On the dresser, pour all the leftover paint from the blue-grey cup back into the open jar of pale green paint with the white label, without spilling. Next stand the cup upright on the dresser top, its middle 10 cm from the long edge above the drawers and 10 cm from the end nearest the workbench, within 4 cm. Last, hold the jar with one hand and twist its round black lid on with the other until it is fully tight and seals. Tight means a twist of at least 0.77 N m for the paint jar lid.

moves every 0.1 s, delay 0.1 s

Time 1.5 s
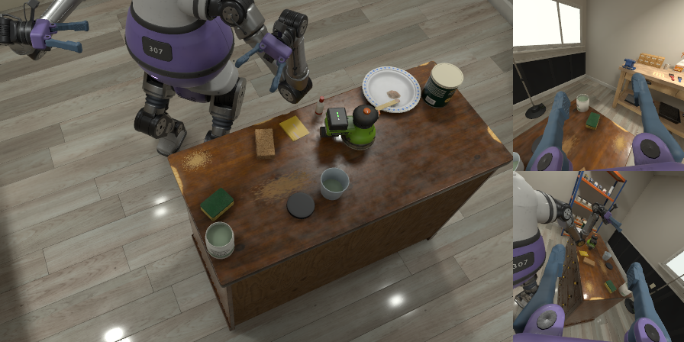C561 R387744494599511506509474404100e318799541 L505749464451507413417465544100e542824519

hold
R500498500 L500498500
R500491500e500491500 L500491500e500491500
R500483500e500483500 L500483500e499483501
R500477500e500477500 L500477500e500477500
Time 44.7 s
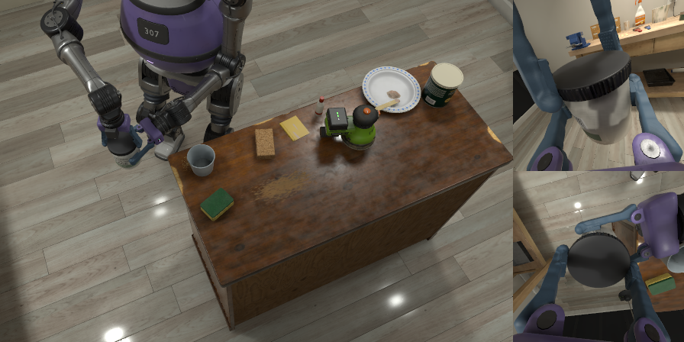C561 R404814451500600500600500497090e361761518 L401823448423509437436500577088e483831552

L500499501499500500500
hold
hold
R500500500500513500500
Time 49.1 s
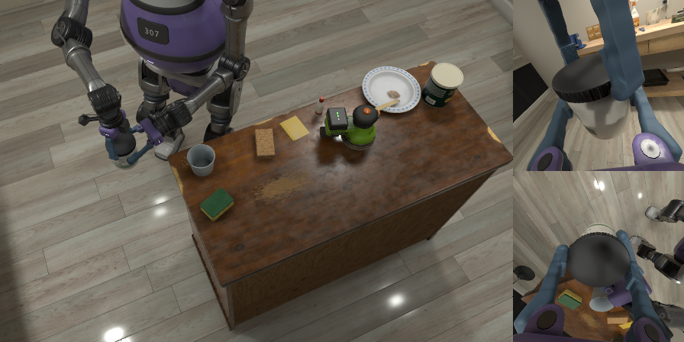C561 R402814450499600499528501596090e364771520 L400822449420509441441499580085e488831547

R505499503
hold
hold
R505500503502500499500 L499499497
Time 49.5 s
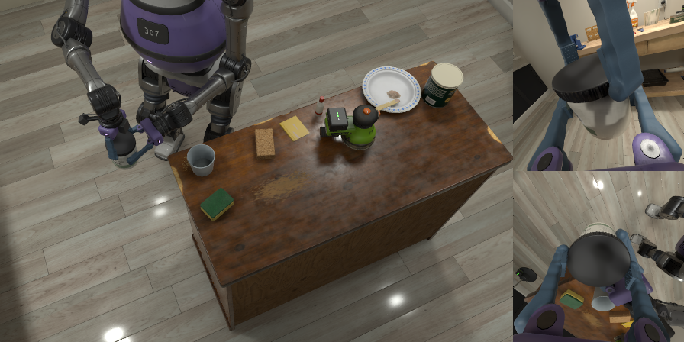C561 R402814450499600499529502596090e364771520 L400822449420509441441500581084e488831547

R505500503502494499510 L501499498
R504499503501495500500
hold
hold
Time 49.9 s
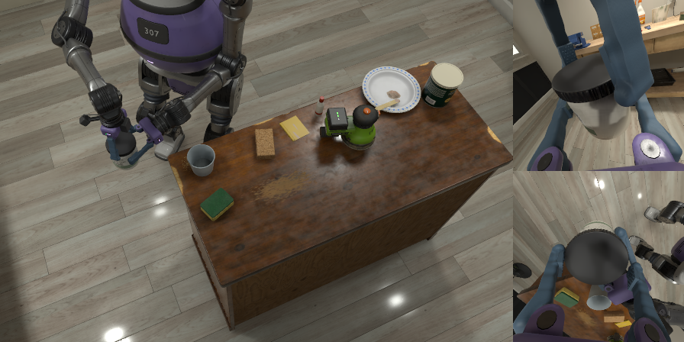C561 R404814451499600499522501597100e365771520 L401822448423509437436500577084e484831551

R500499501
R500490501
R500480502e494486497
R499471509e483482497
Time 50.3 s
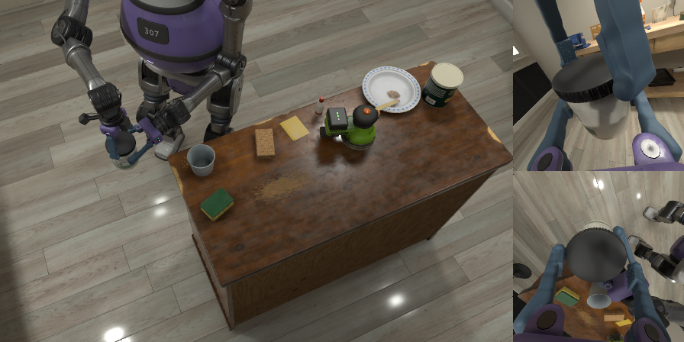C561 R404811451500600500523500597100e365770520 L401822448423509437436500577084e484831551

R495467517e473481499 L502498499
R493471528e465489504 L509495493500499501500
R492479535e461492507 L519493485500498500500
R493487531e468490506 L529490476500497500500
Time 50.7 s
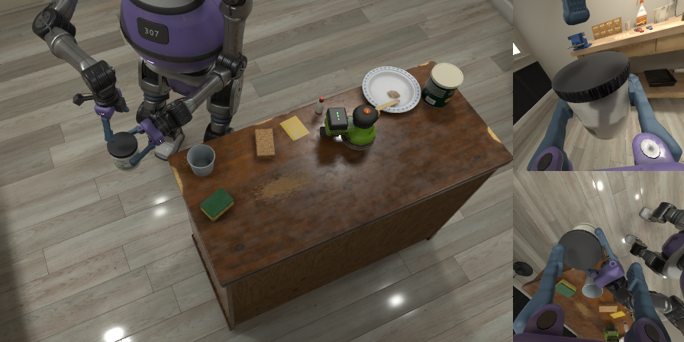C561 R402799460499600499523501597100e354763519 L403822446424509436436500576084e485831550

R495491522e478490505 L536488470500496500500
R498495511e490493502 L540488467500496500500
L541489466500495500500
L541492465500495500500
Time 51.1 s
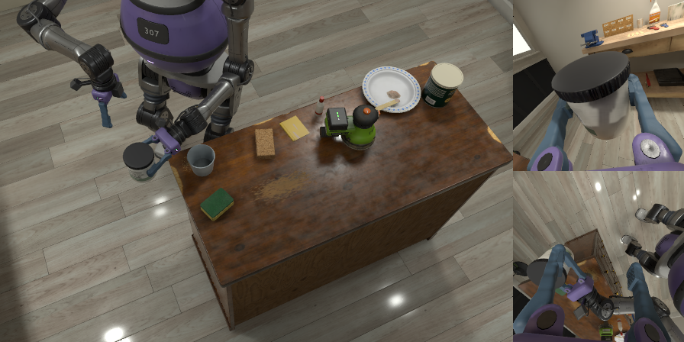C561 R400795468499600499523501597100e343759522 L422817431428510431431500572084e494830540

L541495466500496500500
R500500501 L542496466500496499500
L542498466500495499500
L541499466500495500500
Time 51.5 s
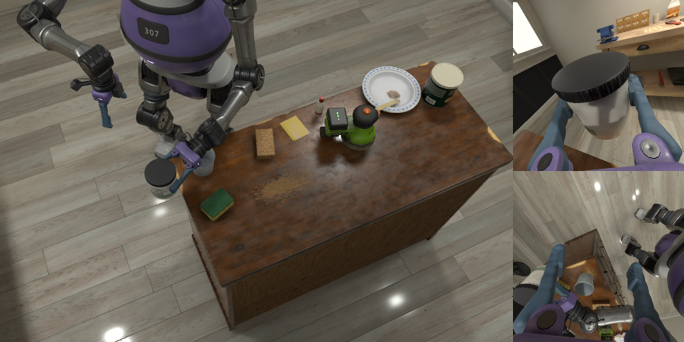C561 R400795468500600500523501597100e343759522 L440816415433511427426500568084e503826530

L541500466500495500500
L541502466500495500500e512490480
L542505466500495500500e508490480
L541507466500496499500e506489479
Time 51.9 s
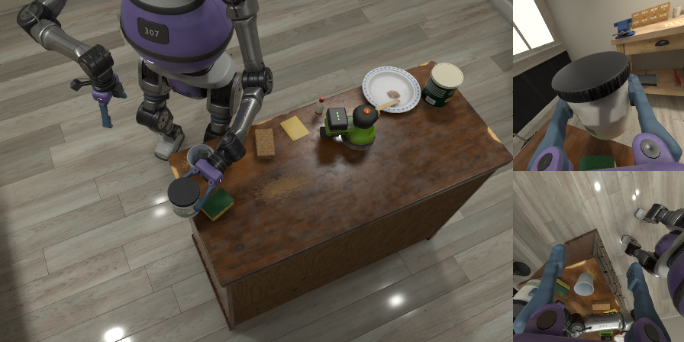C561 R400796468500600500523500597100e343759522 L456817402437511423422500563084e509823523

L540508467501496499500e503488478
L540510467501495500500e499487477
L538513469500495500500e496487477
L531523476500496499500e492489479
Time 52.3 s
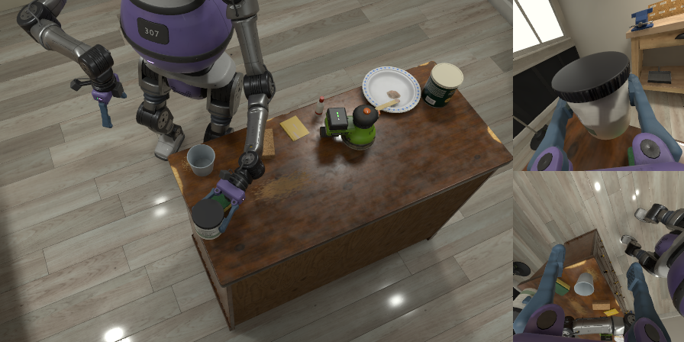C561 R400795468500600500523501597100e343759522 L475822387442511419419500558084e510818513

L520533484e488492483
L508531493
L501522499
L500515501
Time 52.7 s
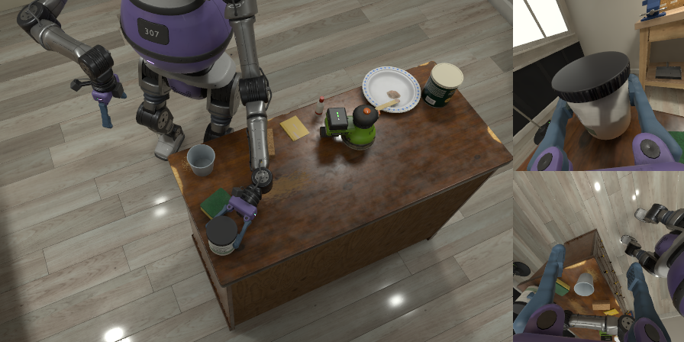C561 R400796468499600500523500597100e343759522 L482835381444512418417500556084e505813505

L500511501
hold
L499500500
hold
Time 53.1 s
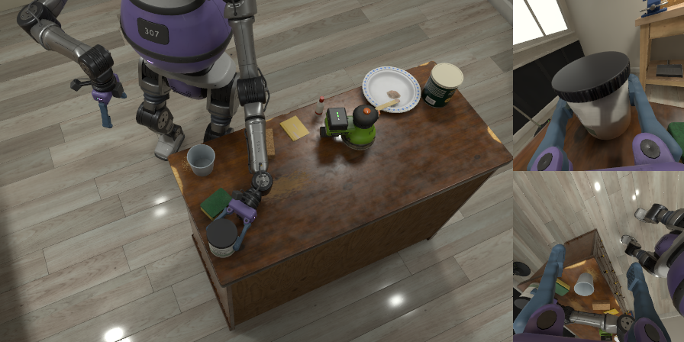C561 R400796468500600500523500597100e343759522 L482839381445512418417500556084e504813504

hold
L500500501500500501515
hold
hold
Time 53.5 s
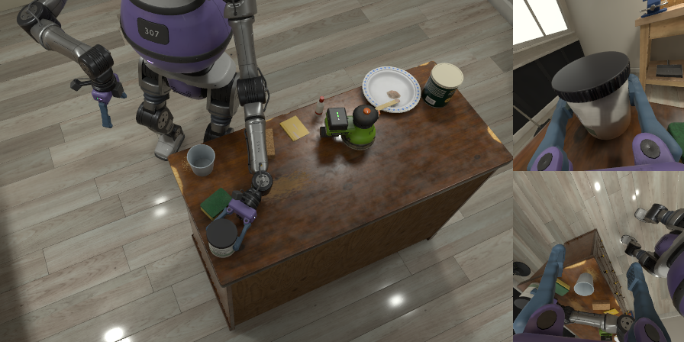C561 R400795468500600500523501597100e343759521 L482838381444512418417500556096e503813504

hold
L501502501
L506501508
L512498518
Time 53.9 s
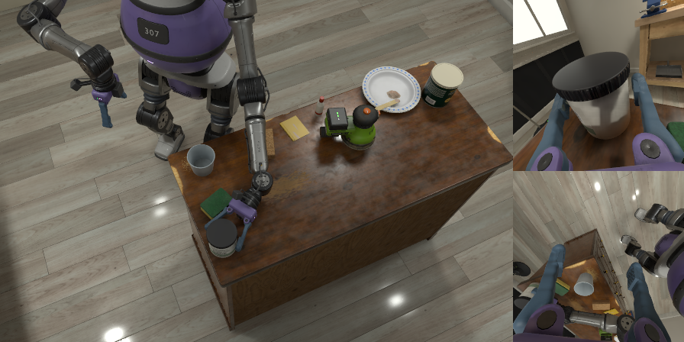C561 R400796468500600500523500597100e343759521 L483839382444512418417500556100e504813504

L519494528
L523488533
L522478531500500500500e527510535
L518469526e526504529
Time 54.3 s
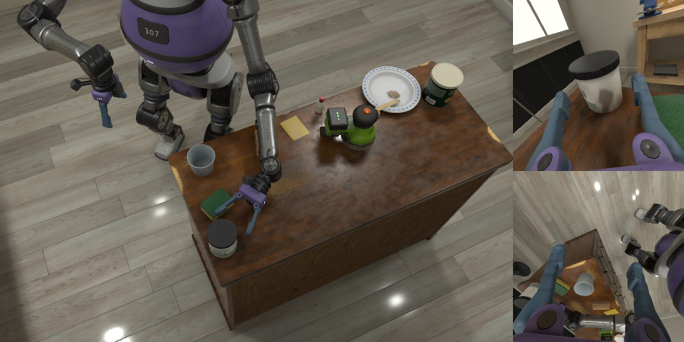C561 R400795468500600500523500597100e343759521 L491835394445512418417500556100e512819517

L512472519
L508480512
L504490506
hold
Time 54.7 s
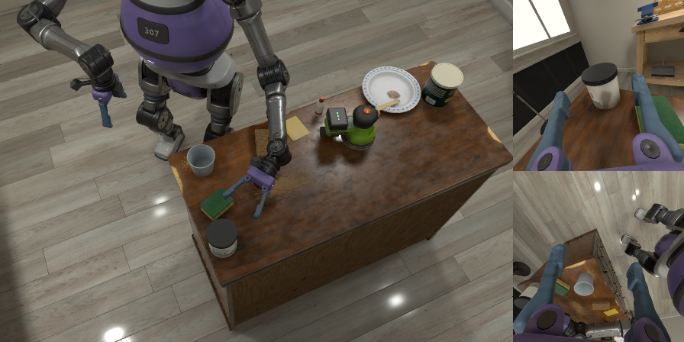C561 R400795468500600500523500597100e343759522 L496824402445513418417500556100e522820527

L500500500
hold
hold
hold
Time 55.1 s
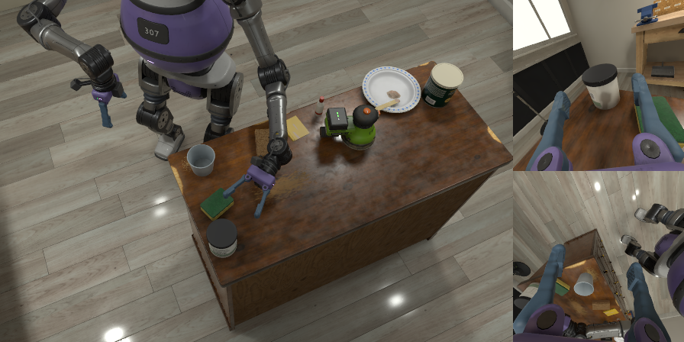C561 R400795468500600500523501597100e343759522 L496824402445512418417500556100e522820528

hold
hold
hold
hold
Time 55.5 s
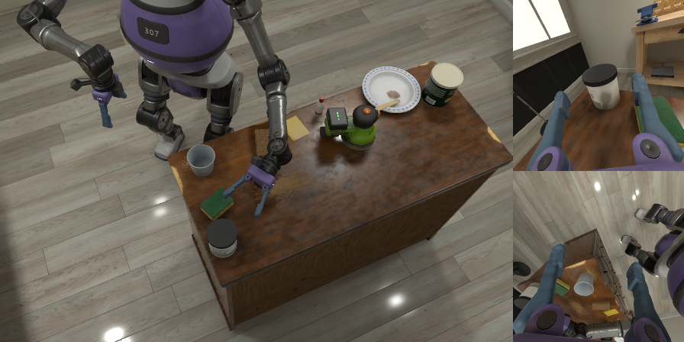C561 R400795468500600500523501597100e343759522 L496824402445512418417500556100e522820528

hold
hold
hold
hold
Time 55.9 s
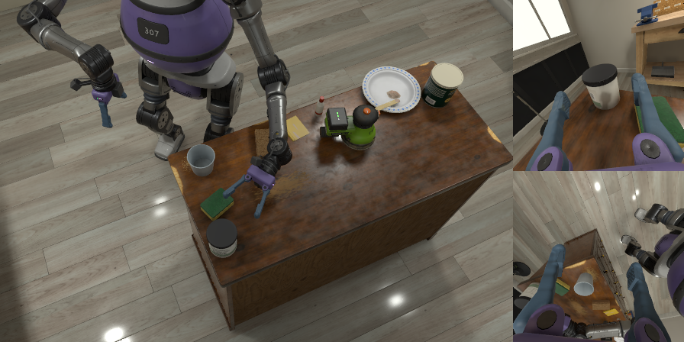C561 R400795468500600500523501597100e343759522 L496824402445512418417500556100e522820528

hold
hold
hold
hold
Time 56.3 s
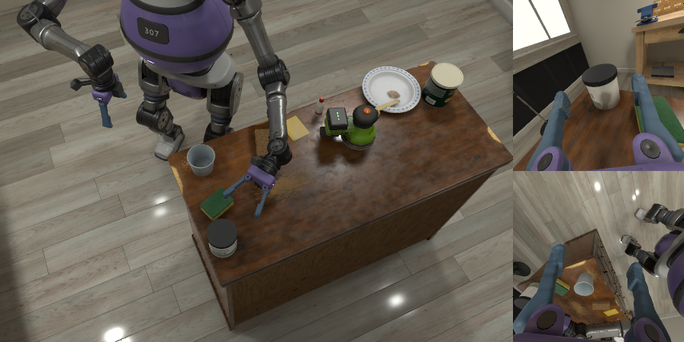C561 R400795468500600500523501597100e343759522 L496824402445512418417500556100e522820528

done
